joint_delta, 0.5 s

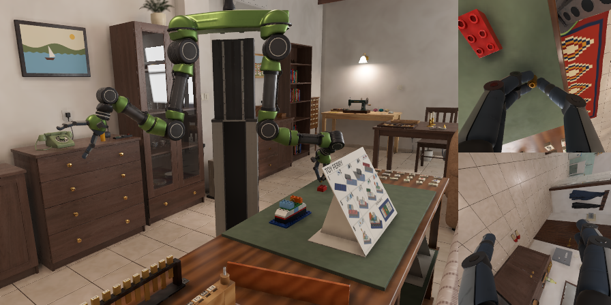R joints 44 8 120 0 -109 1, 467 -592 1135, 61 -60 -52, 36 -38 85, 126, tips 0 -75 146, 12 74 147, -12 74 147. L joints 99 -12 98 -42 -106 -68, -43 455 849, -9 -7 -99, -80 -58 12, 5, tips 0 11 145, 12 -10 146, -12 -11 147. Torso joints 761. Base. Camera 1692 222 1350, -97 -14 -20, -14 99 -3

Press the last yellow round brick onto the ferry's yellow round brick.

Ri500500500m500500500 L296459610534455317495t500491497i500506498m500508497 B500500500
